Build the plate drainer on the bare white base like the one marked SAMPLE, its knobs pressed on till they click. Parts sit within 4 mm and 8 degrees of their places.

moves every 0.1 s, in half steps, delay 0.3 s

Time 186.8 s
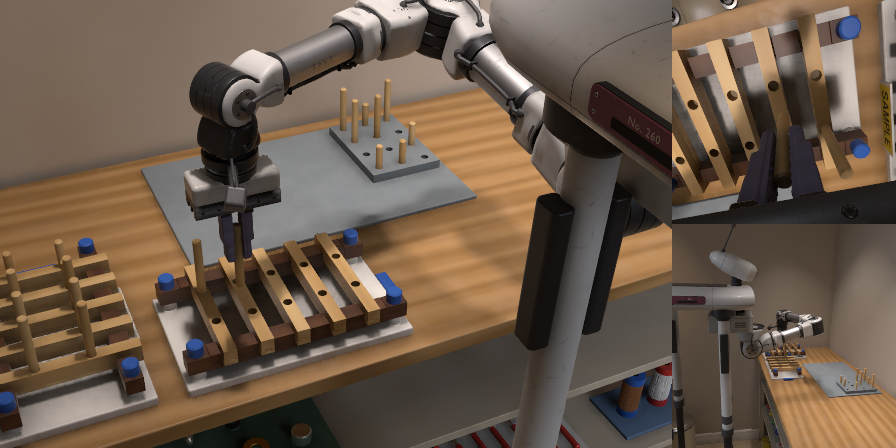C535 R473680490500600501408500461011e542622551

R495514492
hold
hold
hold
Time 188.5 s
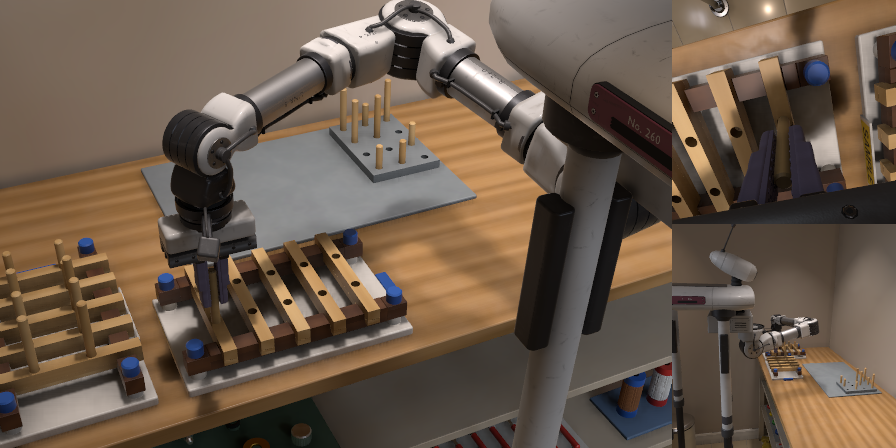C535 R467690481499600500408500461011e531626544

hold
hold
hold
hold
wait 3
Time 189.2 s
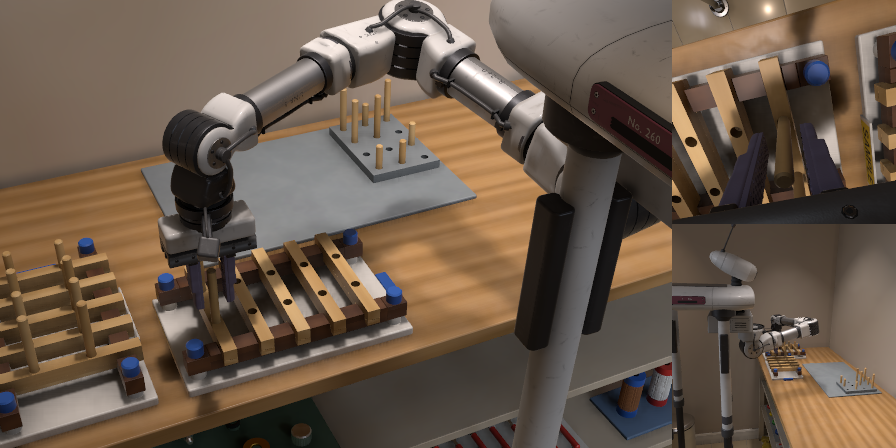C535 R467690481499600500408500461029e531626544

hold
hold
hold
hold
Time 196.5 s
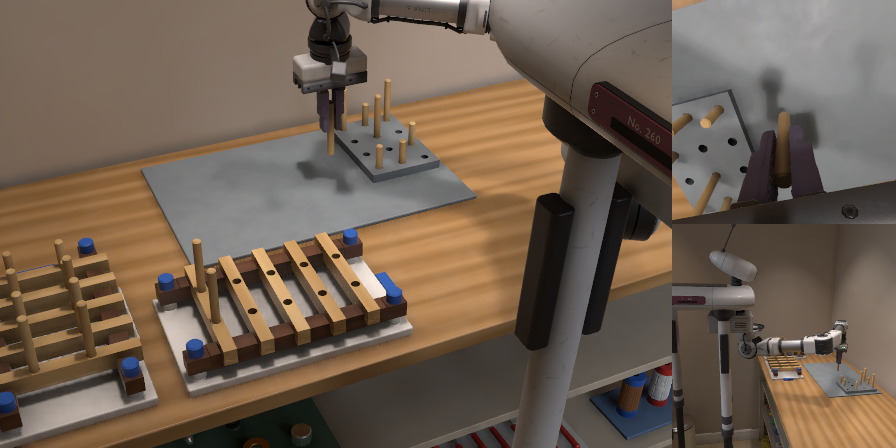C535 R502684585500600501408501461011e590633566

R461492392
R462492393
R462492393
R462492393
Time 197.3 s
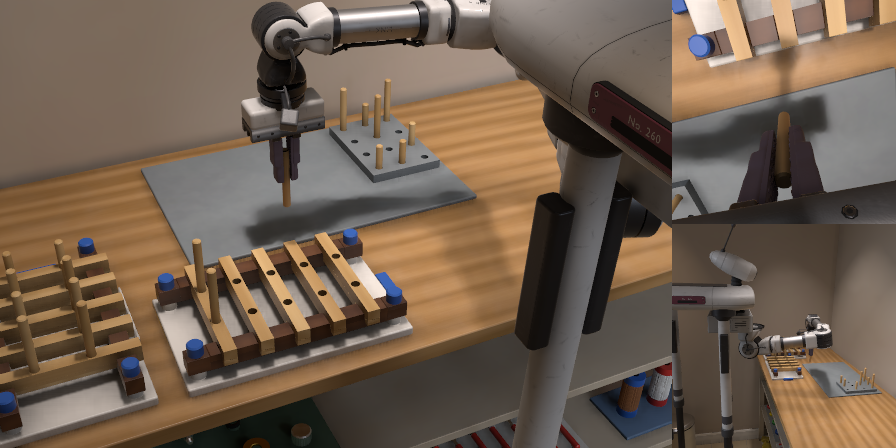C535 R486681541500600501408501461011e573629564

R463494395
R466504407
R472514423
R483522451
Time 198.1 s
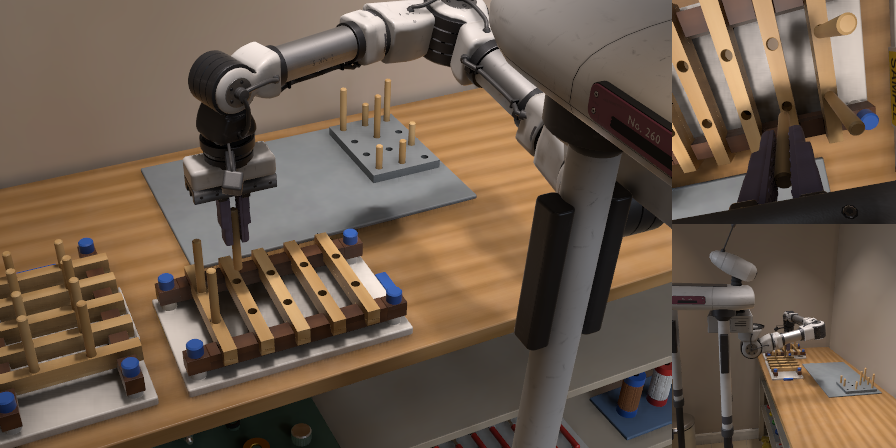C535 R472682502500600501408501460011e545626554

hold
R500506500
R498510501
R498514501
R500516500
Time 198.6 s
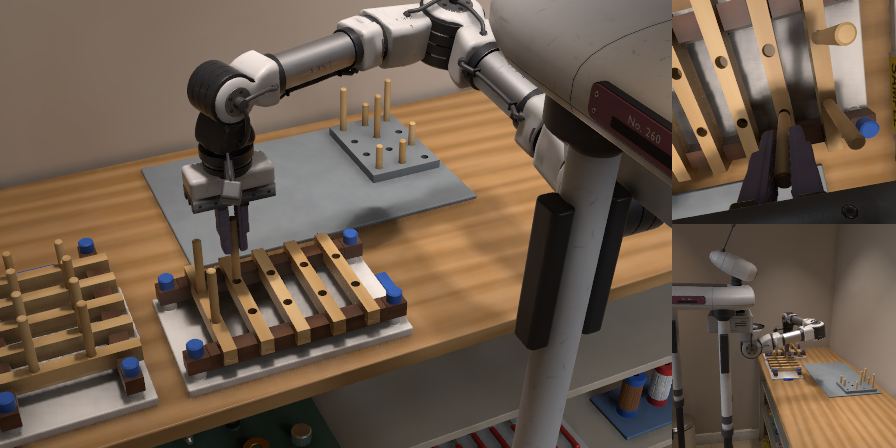C535 R472684502500600501408500461011e545627554

R502518499
R500518500
R500514500
R500510500
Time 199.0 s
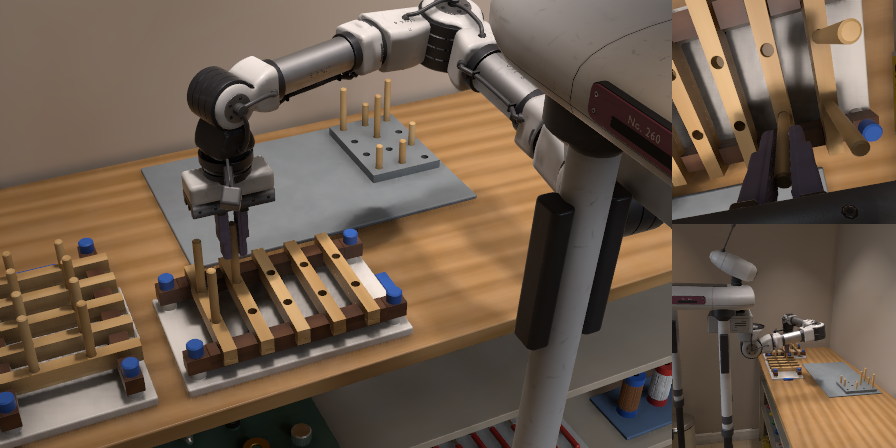C535 R472686502500600500408500461011e545629554

hold
hold
hold
R500502500500500500518
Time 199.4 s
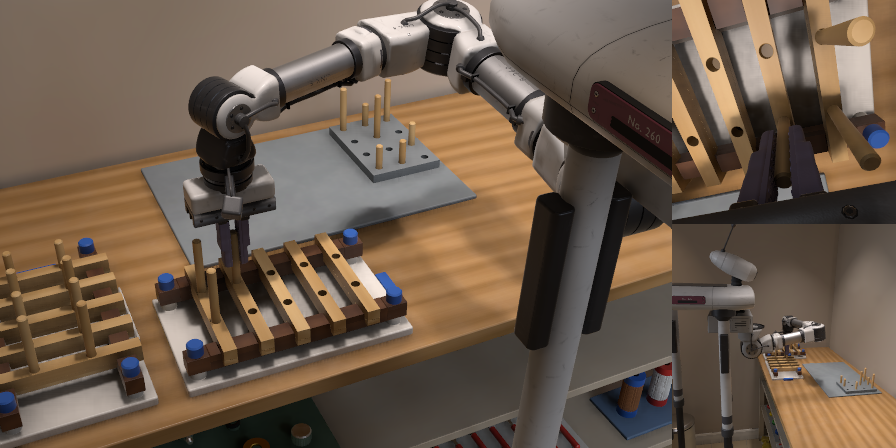C535 R472689502500600501408500460011e544630555

hold
hold
hold
hold
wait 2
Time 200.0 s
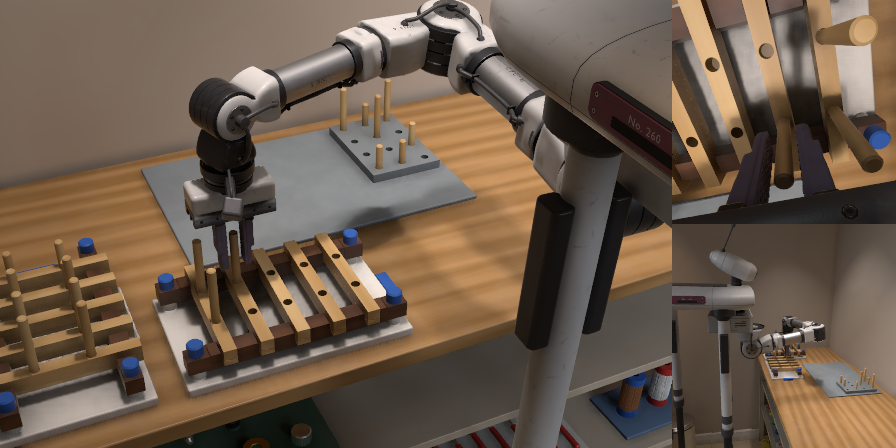C535 R472690502500600501408500460028e545630555

hold
hold
hold
R500482500
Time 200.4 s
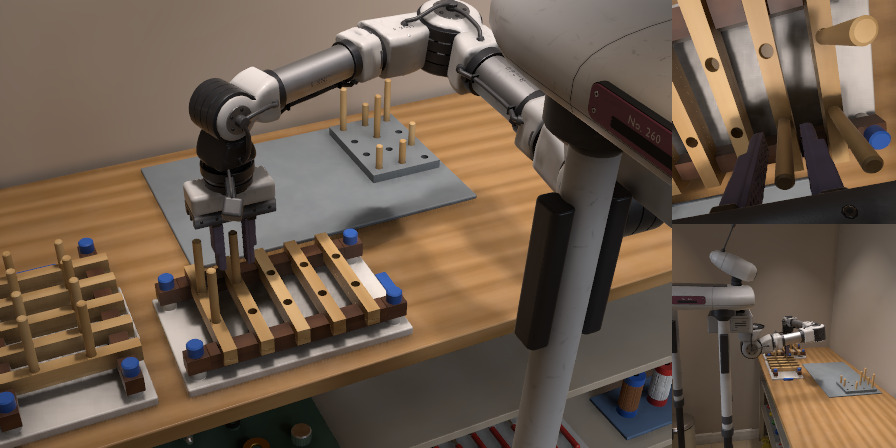C535 R472690502500600501408500460029e545630555

R500462500
R500438500
R500426504
R510432522
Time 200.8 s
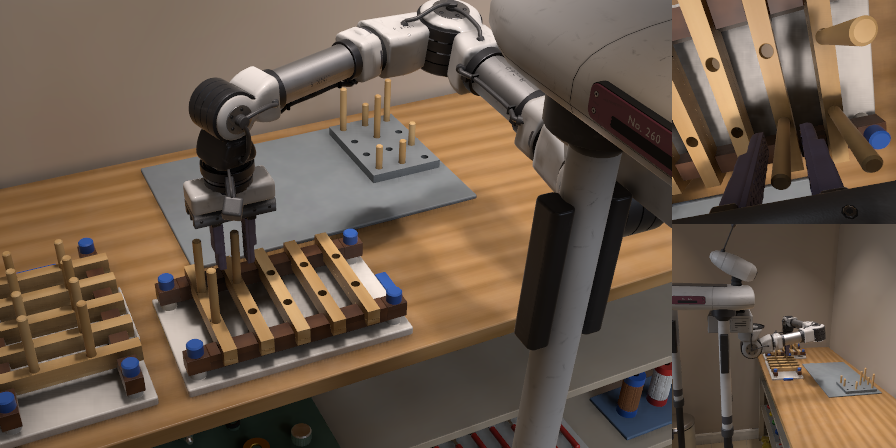C535 R472689502500600501408500460029e545630555

R520450546
R531474573
R538492592
R543504600
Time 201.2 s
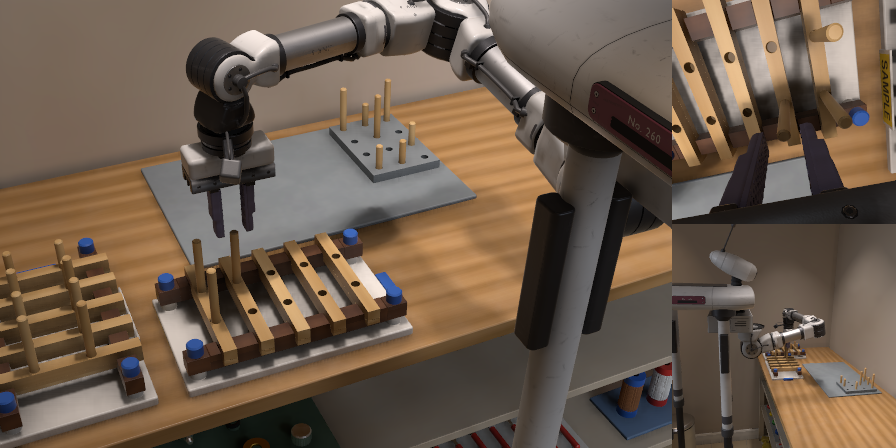C535 R472675503500600501408500460029e546623554

R545508602
R545508602
R545508602
R543508603
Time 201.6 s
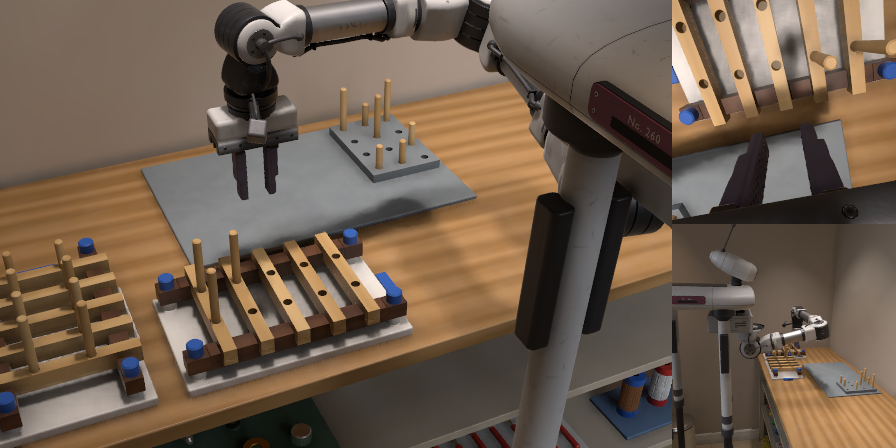C535 R480672520500600501408500461029e560623560

R543508603
R545508602
R545508602
R543508603
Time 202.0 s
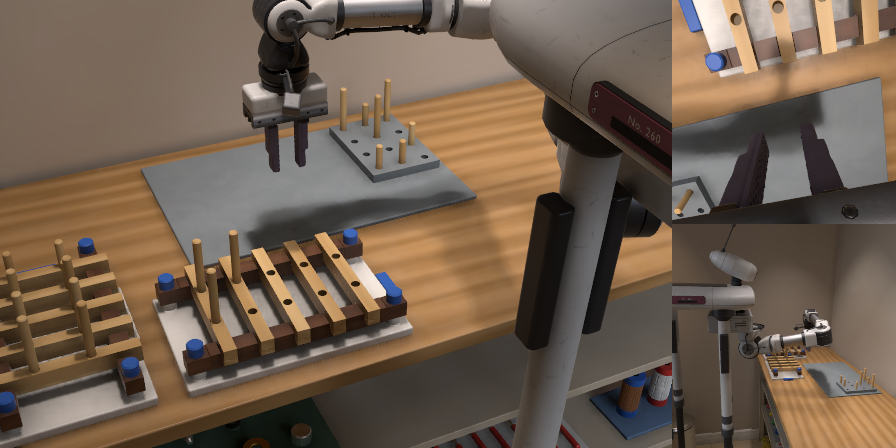C535 R489674542500600501408500460029e576626564

R543508603
R543508600
R545508602
R545506602
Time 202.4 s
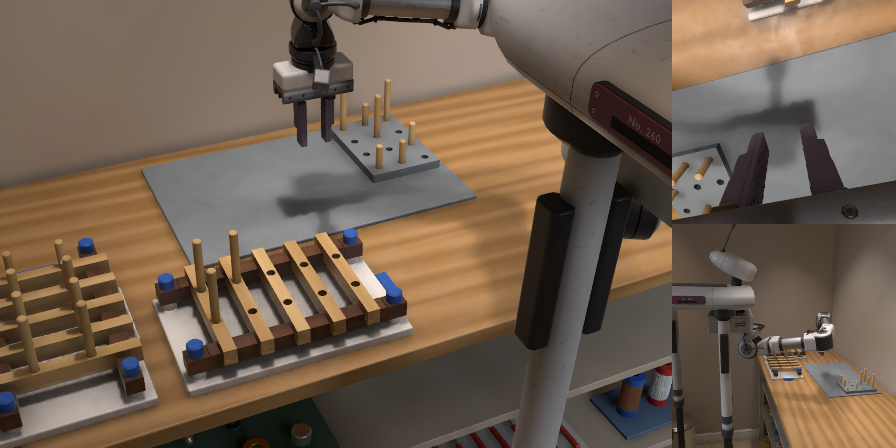C535 R498675563500600501408500460029e588629565

R545506602
R542508602
R542508602
R543508600
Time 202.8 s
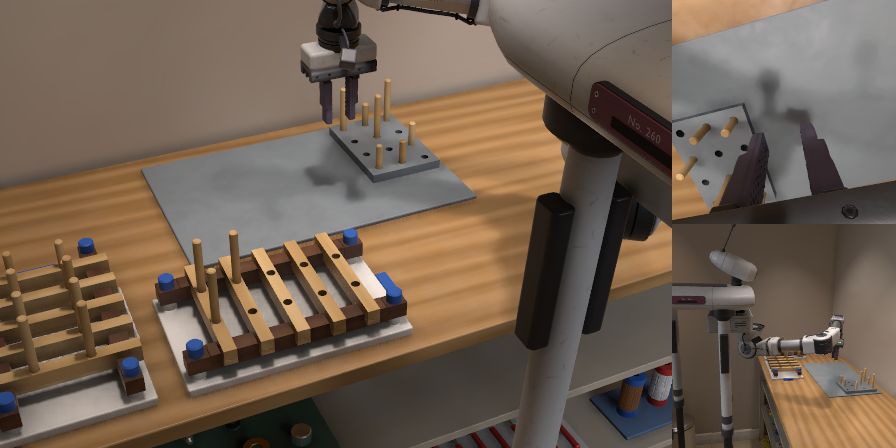C535 R508677584500600500408500460029e595631565

R543508600
R538512588
R529516571
R518520546
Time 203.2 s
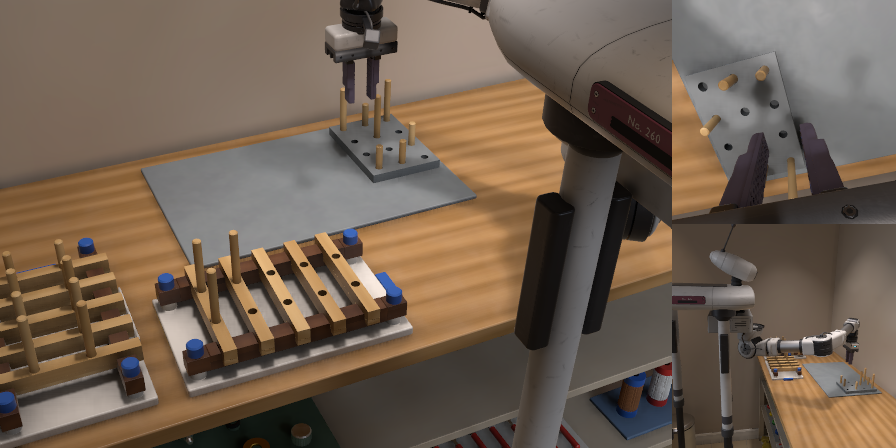C535 R517678605500600500408500460029e597632565

R509520525
R503512508
hold
hold
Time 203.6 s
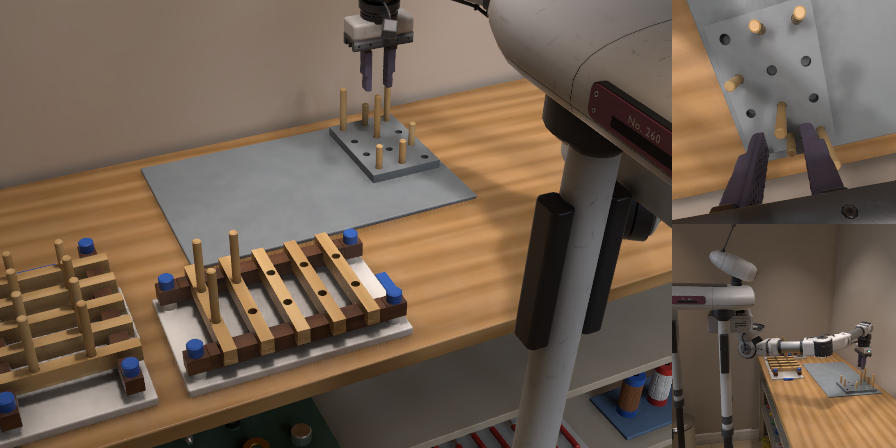C535 R523681620500600500408500460029e595634566

hold
hold
R500524500
R497548499
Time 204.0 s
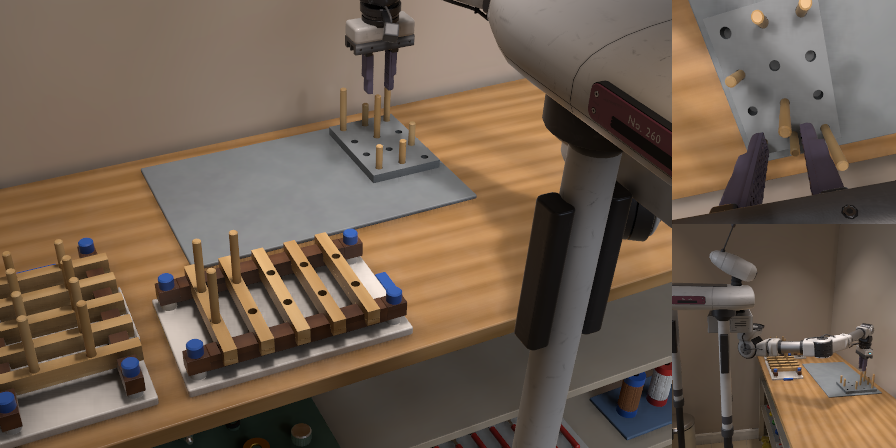C535 R524683621500600501408500460029e595635566

R500564500
R500562500
R500548500
R500530500
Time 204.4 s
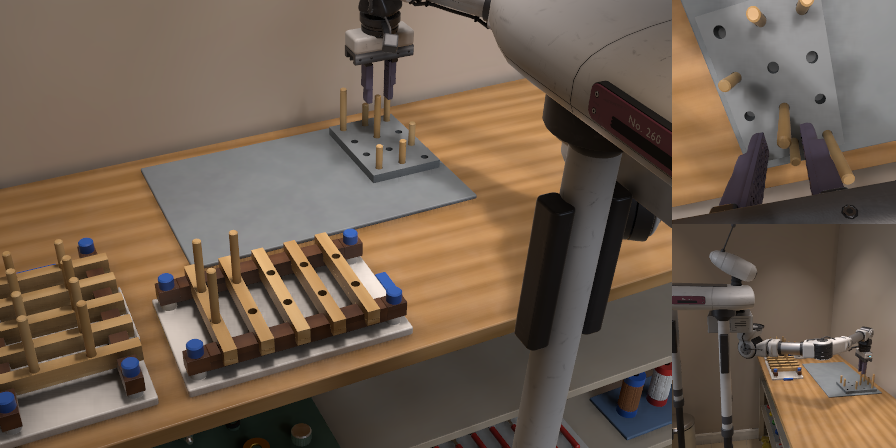C535 R524689621500600501408500460029e595637566

R500514500
hold
hold
R500500500500500500471
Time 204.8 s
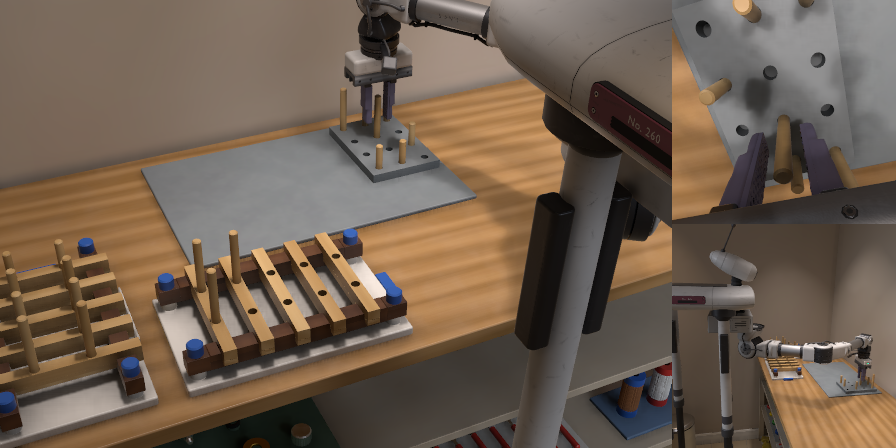C535 R524698621500600501408500460029e596642566

hold
hold
hold
hold
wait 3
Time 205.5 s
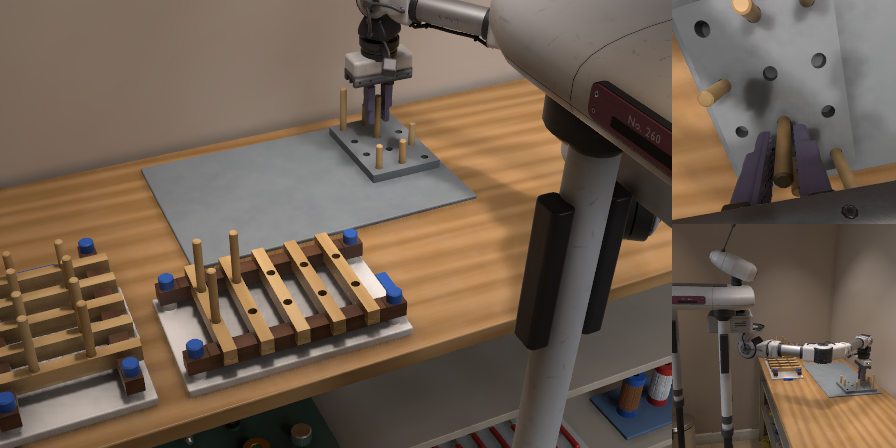C535 R524698621500600501408500460012e596642566

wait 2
R500492500
R500484500
R500472500
R500464496e502492499
R492456477e506486498
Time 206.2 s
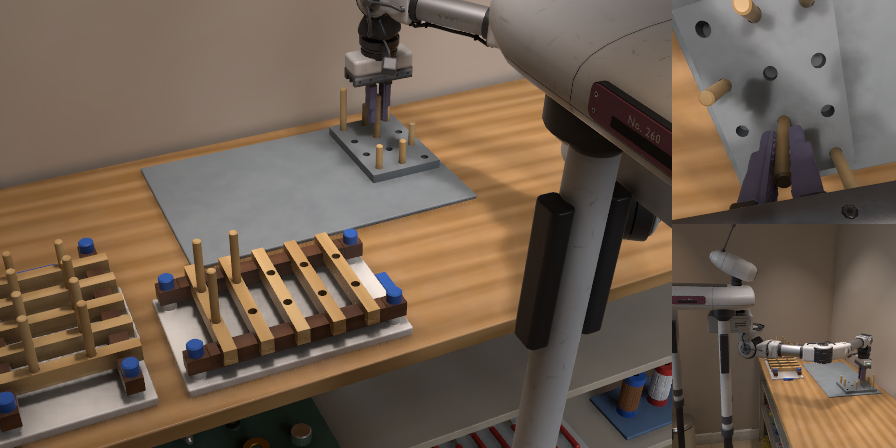C535 R524697621500600501408500460011e596642566

R483454451
R474464424
R469478404
R467488393
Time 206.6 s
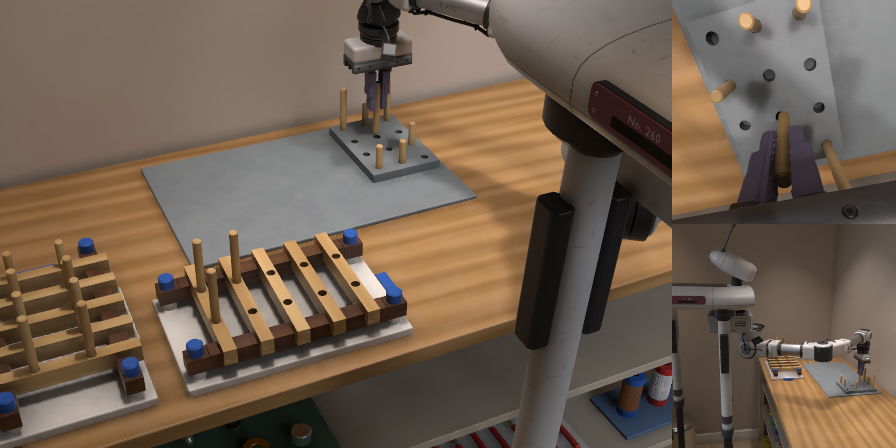C535 R523690618500600501408500460011e596640566

R466490391
R466492391
R464492392
R464492392
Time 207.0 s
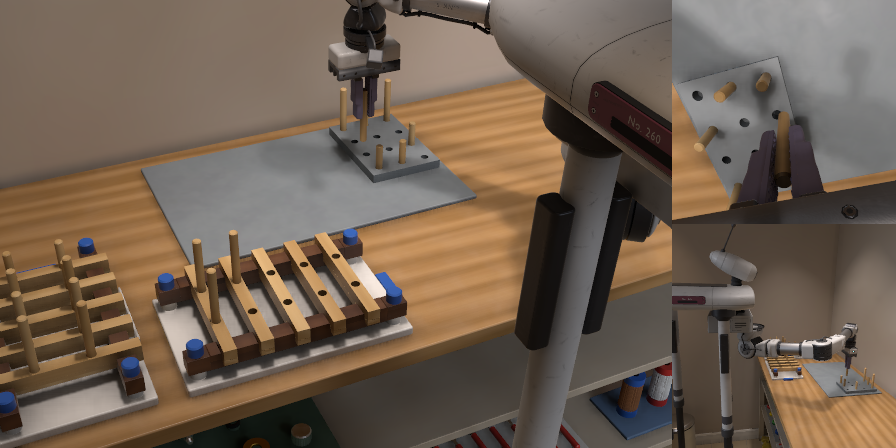C535 R516685598500600502408501460011e600637566

R464492392
R466494391
R467494393
R467492393
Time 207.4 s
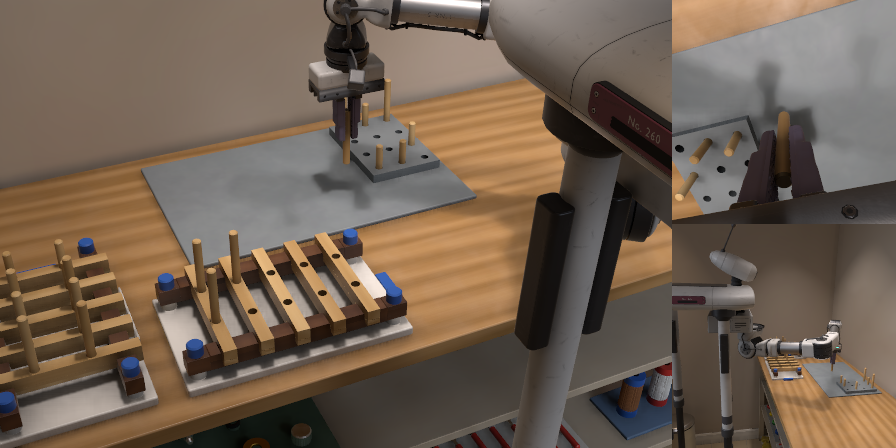C535 R509683576500600501408501461011e599635566

R465490394
R464492392
R464492392
R464492392
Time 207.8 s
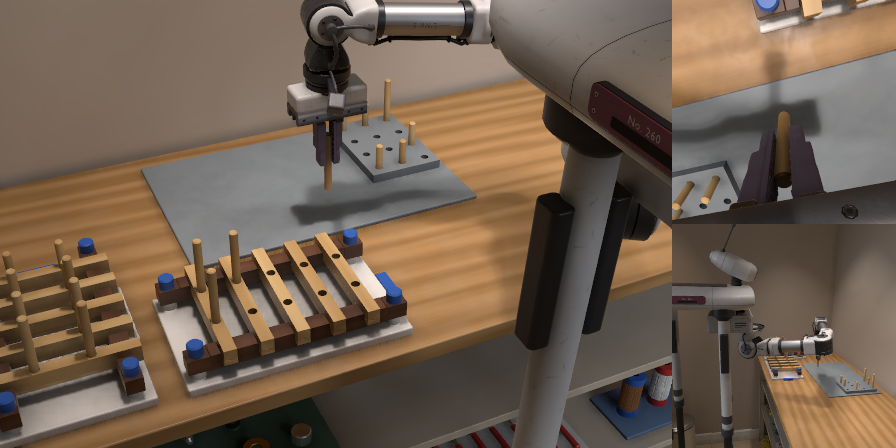C535 R502682554500600501408501461011e592633566

R465492394
R467492393
R467492393
R465492394
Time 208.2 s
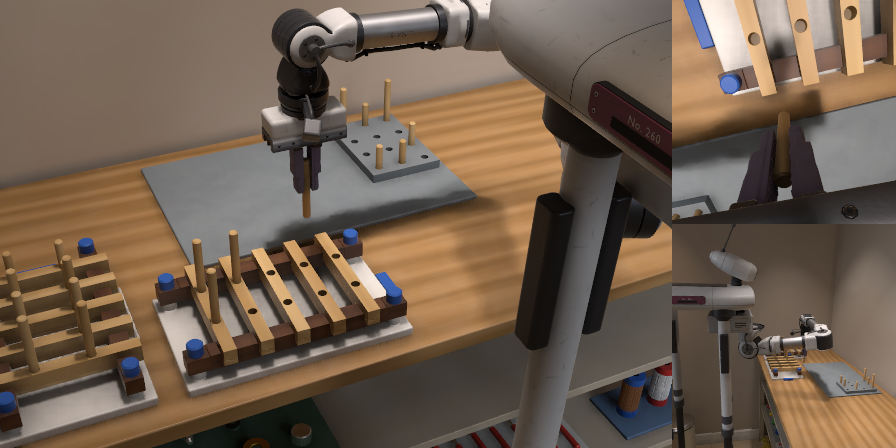C535 R494680532500600501408501461011e579630565

R465492394
R464494392e412494467
R466500396
R470512410
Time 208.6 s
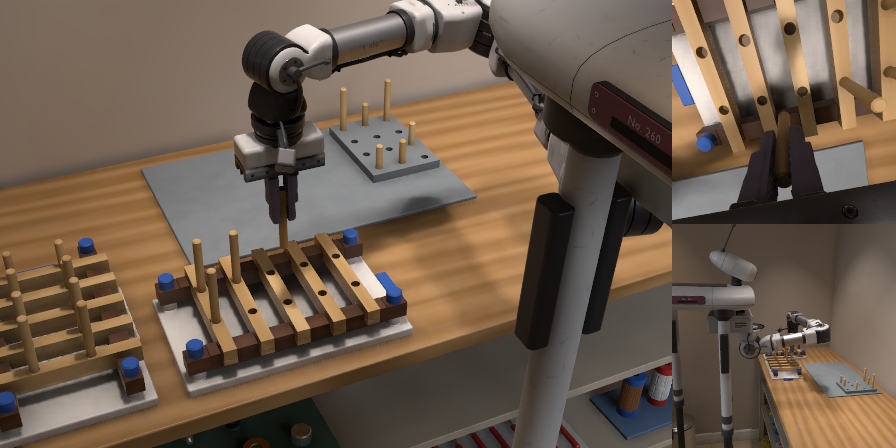C535 R487679510500600501408501461011e563627562

R478522429
R486526457
R494526480
R498516494498500501500
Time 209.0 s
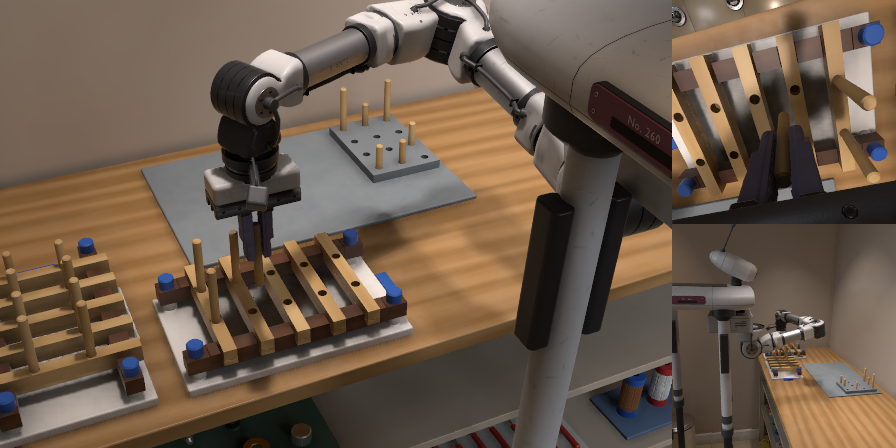C535 R480680488500600501408501461011e542626552

hold
hold
hold
R499504503
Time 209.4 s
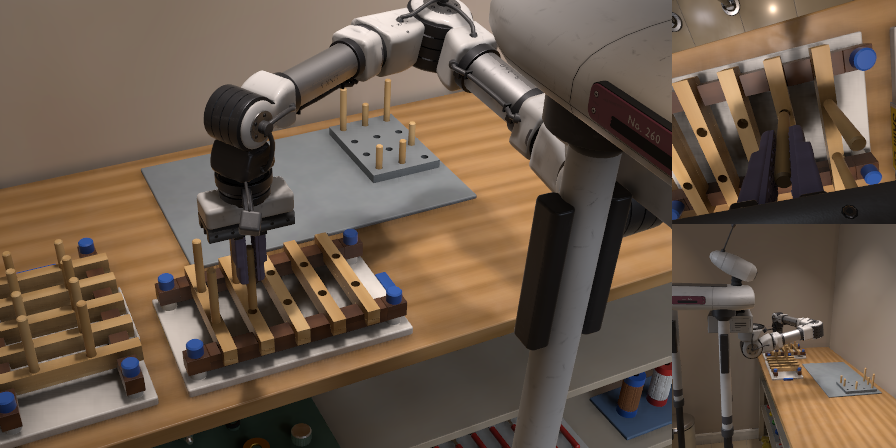C535 R479684485500600500408500461011e540627551

R498510504
R498514501
R500516500
R500518500
R500518500
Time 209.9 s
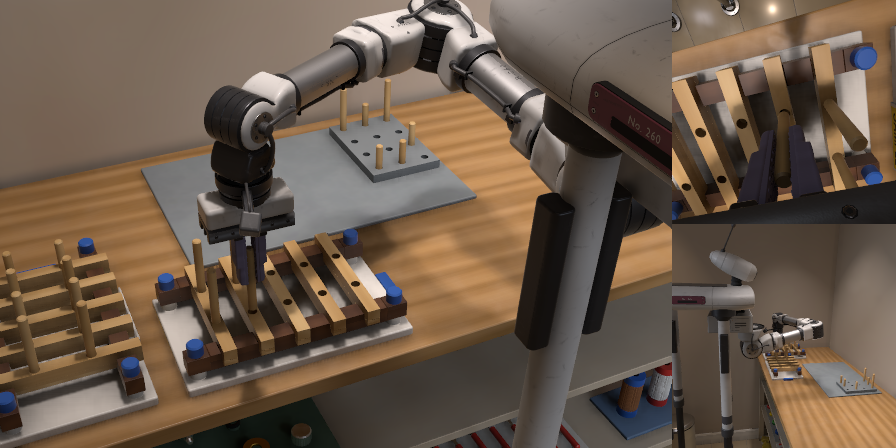C535 R479685486500600500408500461011e540628552

R500514500
R500510500
hold
R500502500
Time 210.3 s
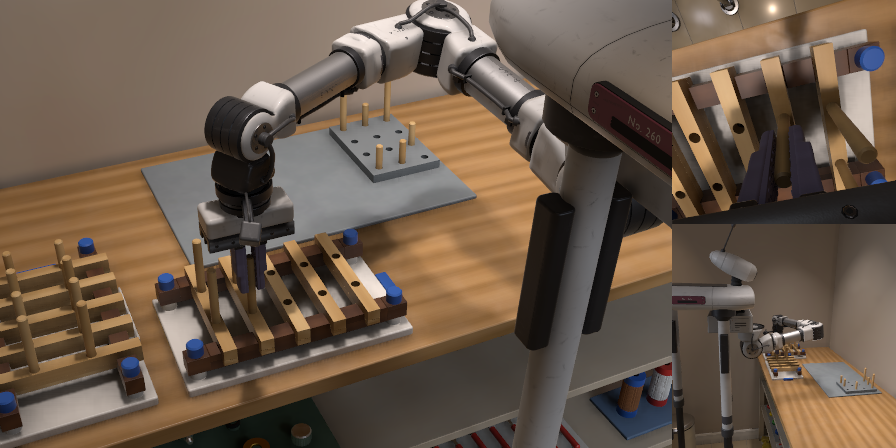C535 R479688486500600500408500461011e540629552

hold
hold
R500502500500500500518
hold
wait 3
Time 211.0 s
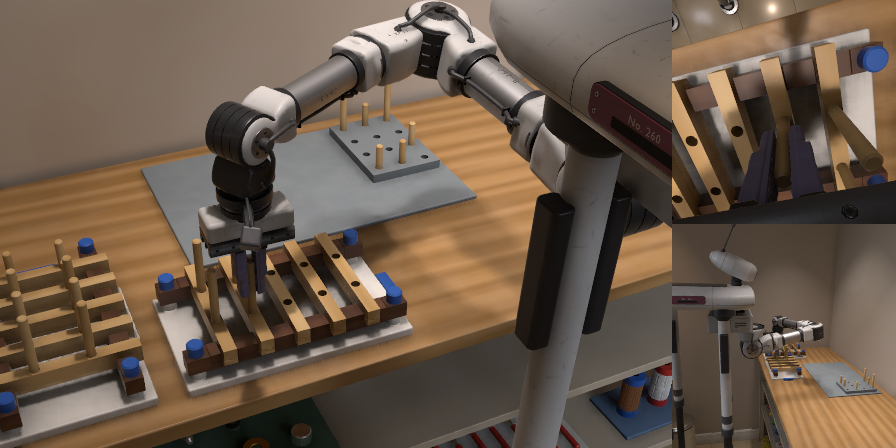C535 R479690486500600500408500461011e540630552

hold
hold
hold
R500482500
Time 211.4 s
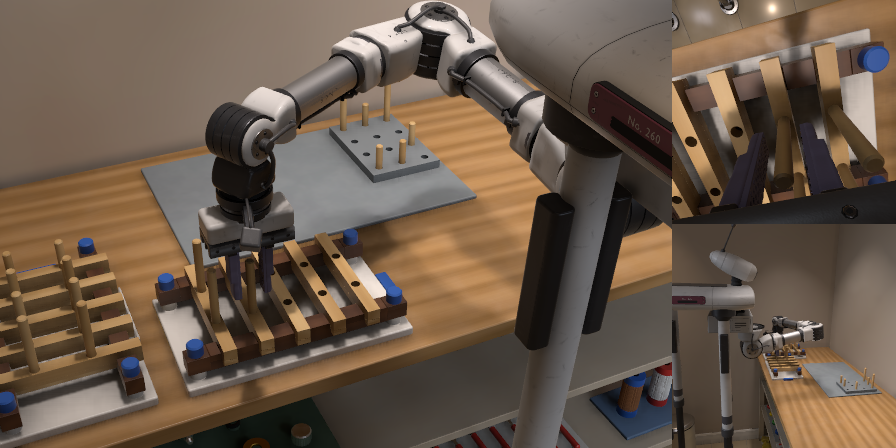C535 R479690486500600500408500461029e540630552

R500462500
R500438500
R500426504
R504432524
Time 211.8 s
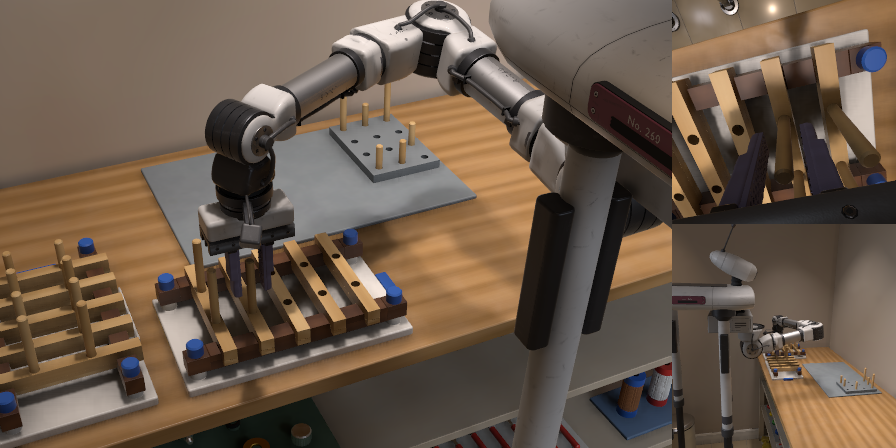C535 R479687486500600500408500461029e540630552

R510450548
R516474580
R520492601
R522504612
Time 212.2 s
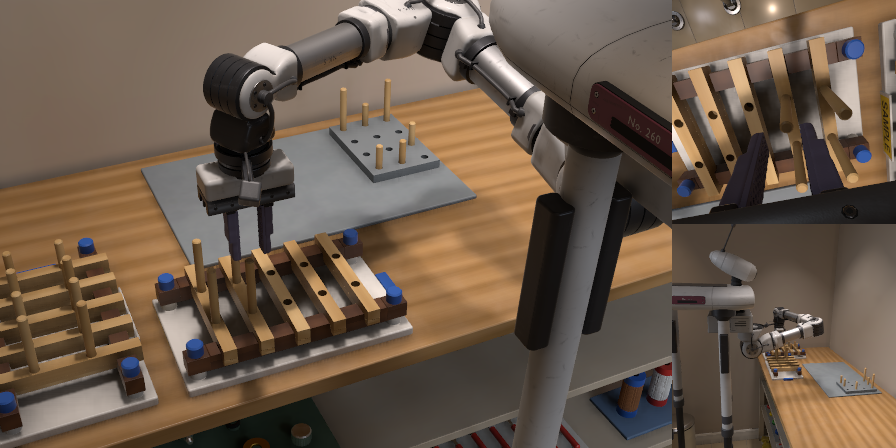C535 R479674489500600500408500461029e542623552

R524506611
R524508611
R522508612
R522508612
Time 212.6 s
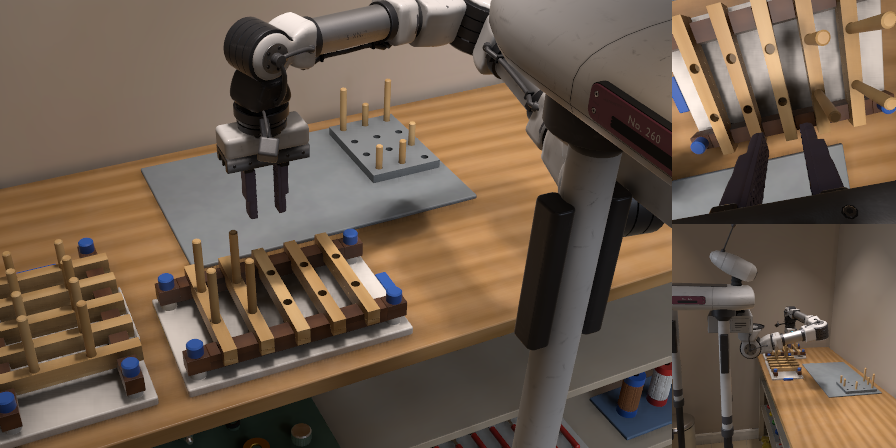C535 R484672509500600500408500461029e556624559

R522508612
R522506612
R521506610
R521508610
